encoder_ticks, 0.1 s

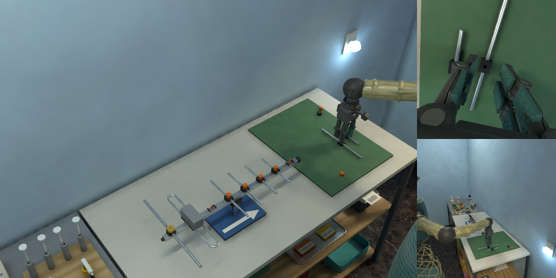R joints 110 77 62 101 -87 -81 -145, 666 -568 873, 0 0 -100, 21 98 0, 36. Torso joints 597. Base. Camera 51 966 2231, 50 -55 -67, -74 -67 0
3298,2922,2757,3201,1057,1124,400,36,597,0,0,2048

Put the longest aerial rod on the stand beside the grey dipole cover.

3260,2924,2788,3198,1048,1128,400,36,597,0,0,2048
